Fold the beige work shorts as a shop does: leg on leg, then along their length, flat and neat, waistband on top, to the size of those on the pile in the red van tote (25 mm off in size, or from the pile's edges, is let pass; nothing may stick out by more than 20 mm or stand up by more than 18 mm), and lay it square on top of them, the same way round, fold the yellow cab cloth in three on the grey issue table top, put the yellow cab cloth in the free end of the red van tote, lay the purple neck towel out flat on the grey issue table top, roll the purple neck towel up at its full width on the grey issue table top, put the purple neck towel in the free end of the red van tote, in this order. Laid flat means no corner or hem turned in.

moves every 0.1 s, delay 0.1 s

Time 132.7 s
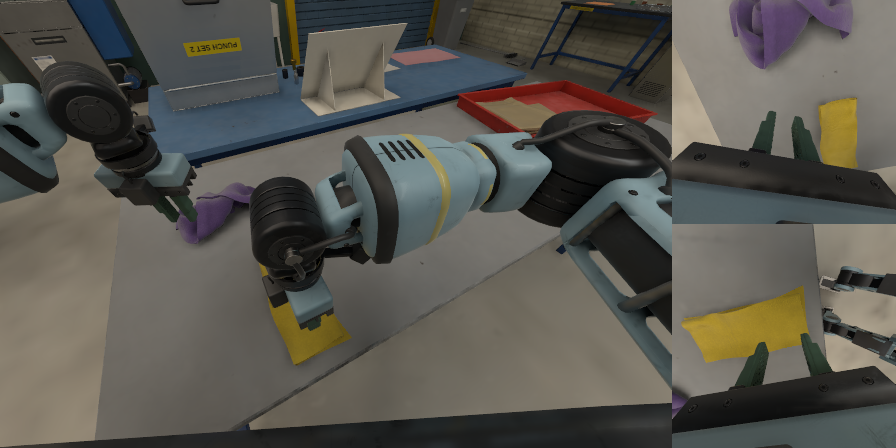C548 R487597292500600500543500410046e563537304 L427581330500599510600500503024e373535271 E497548

hold
hold
hold
R501503499e500506501 Le500505502
R501506498
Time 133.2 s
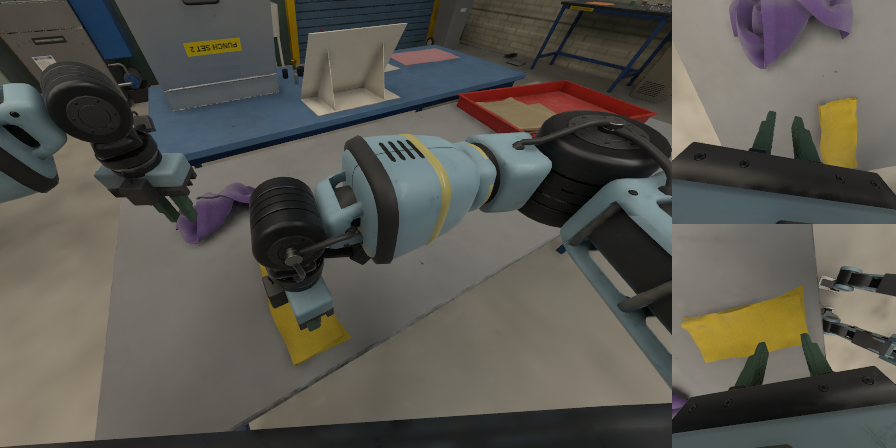C548 R487597292500600500543500410046e563537304 L427581330500599511600500503024e373535271 E497548

R501508497
R501508497
R502513496
R501513497
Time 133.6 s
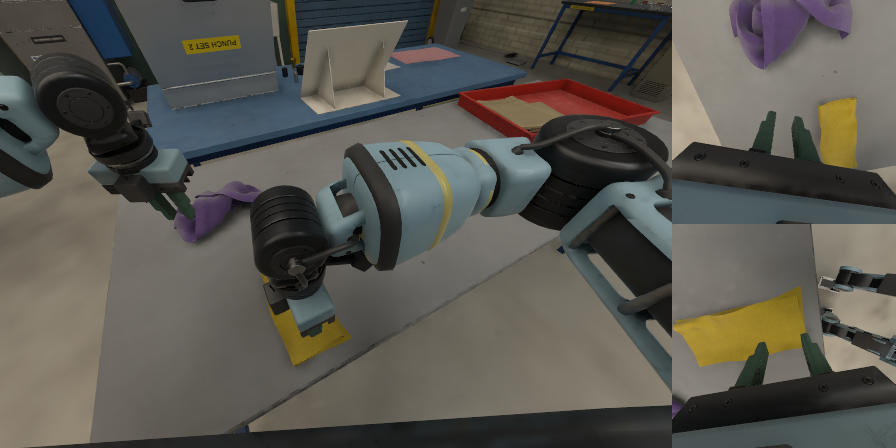C548 R487599290500600500543500410046e563538304 L427579330500599511600500503024e373534271 E497548

R501514497
R501515497
R501515498
R500515499
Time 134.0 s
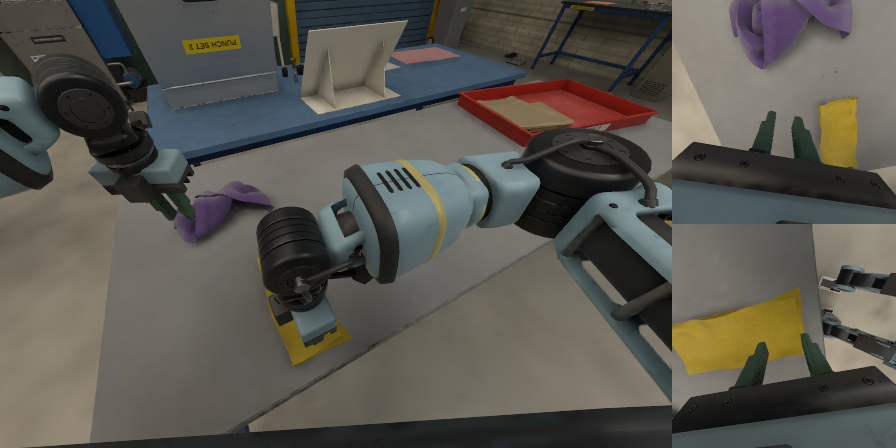C548 R488605289500600500543500410046e563541304 L427579330500599511600500503024e373534271 E497548

R500515500
R500515499
R501515499
R501514500
